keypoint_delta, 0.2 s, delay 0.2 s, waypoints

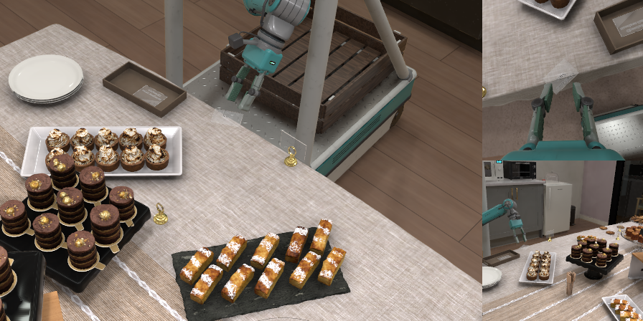R 50 1046 1251, -42 81 -41, -60 9 80, 36. Camera 1828, 4 70 71, 100 -5 0

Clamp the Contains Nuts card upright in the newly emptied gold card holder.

R522527521448437469482477474
